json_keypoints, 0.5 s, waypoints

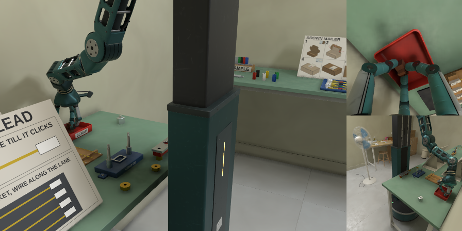R 499 -115 29, 0 0 -100, -50 87 0, 25, tips 0 -25 152, 10 6 148, -22 13 153. Base. Camera -426 769 514, 44 -83 -34, -88 -47 1
{"arm": {"points": [499.1, -115.7, 149.4, 510.4, -134.6, 29.3, 488.0, -96.0, 29.4], "thumb": [0.0, -25.0, 152.4], "index": [9.7, 5.6, 147.9], "middle": [-22.1, 12.7, 152.6]}, "base": [0.0, 0.0, 0.000]}

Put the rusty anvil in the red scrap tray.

{"arm": {"points": [499.4, -115.8, 163.5, 519.6, -149.9, 43.4, 479.4, -80.7, 43.6], "thumb": [0.0, -42.3, 152.7], "index": [33.5, 19.2, 151.9], "middle": [-36.7, 20.7, 152.9]}, "base": [0.2, 0.0, 0.000]}
